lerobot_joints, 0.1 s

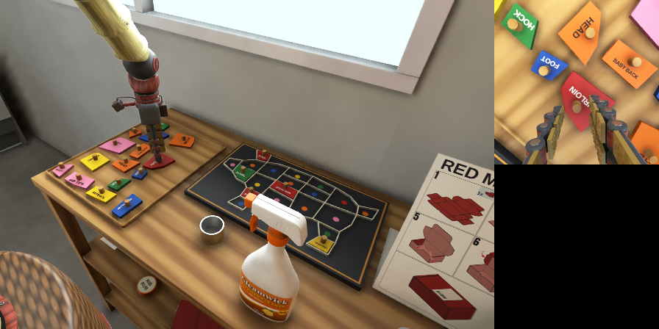R joints -37 30 33 80 0 37 65, 527 376 918, 1 0 -100, 47 88 1, 34. Torso joints 311. Base. Camera 216 -310 1450, 57 54 -63, 72 -69 6
{"j1.pos": -37.1, "j2.pos": 30.0, "j3.pos": 32.6, "j4.pos": 79.9, "j5.pos": -0.2, "j6.pos": 36.7, "j7.pos": 65.1, "grip.pos": 26, "t1.pos": 310.6, "forward.pos": 0.0, "left.pos": 0.0, "turn_left.pos": 0.0}

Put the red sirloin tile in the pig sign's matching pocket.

{"j1.pos": -37.2, "j2.pos": 30.3, "j3.pos": 32.6, "j4.pos": 79.7, "j5.pos": -0.3, "j6.pos": 36.7, "j7.pos": 65.2, "grip.pos": 0, "t1.pos": 310.6, "forward.pos": -0.1, "left.pos": -0.1, "turn_left.pos": 0.0}
